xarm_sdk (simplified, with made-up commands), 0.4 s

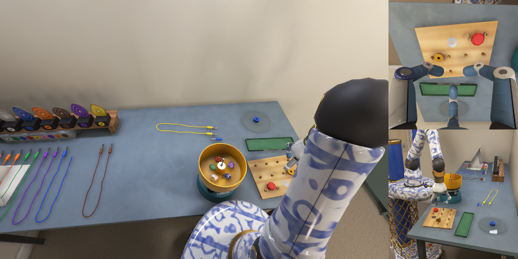R 437 -113 119, 0 2 -100, 10 100 2, 41, tips 0 -28 133, 25 14 132, -24 14 132. Base. Head 19 52. Camera 11 175 753, 58 20 -79, 32 -95 0
arm.set_servo_cartesian([437.3, -113.2, 119.4, 179.1, -0.4, 174.4])
arm.set_gripper_position(243)
arm.move_thumb(0.0, -28.1, 132.7)
arm.move_index(24.8, 14.1, 132.5)
arm.move_middle(-24.4, 14.3, 132.1)
base.move(0.0, 0.0, 0.0)
head.move(18.8, 52.1)

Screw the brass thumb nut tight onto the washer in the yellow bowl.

arm.set_servo_cartesian([456.1, -152.9, 75.5, 179.4, 0.2, 175.3])
arm.move_thumb(0.0, -28.0, 132.8)
arm.move_index(24.4, 13.9, 132.3)
arm.move_middle(-24.3, 14.3, 132.2)
base.move(0.0, -0.1, 0.0)
